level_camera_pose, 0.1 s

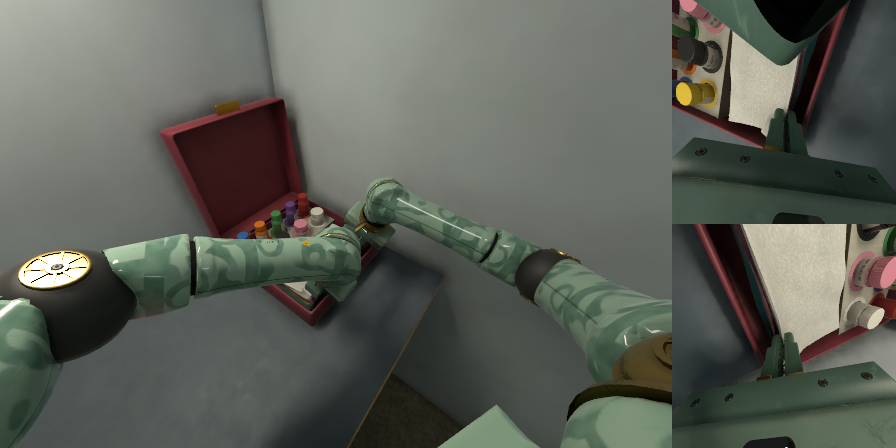R 59 492 484, -20 91 35, -76 -37 54, 4. L -35 490 347, -16 90 40, 76 37 -54, 4. Camera 565, 0 66 75, 100 0 0
R515623371480591535424463554004 L491622337484590540576537446004

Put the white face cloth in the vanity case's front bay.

R515623371479591535425462554022 L491623336484590540576537446022
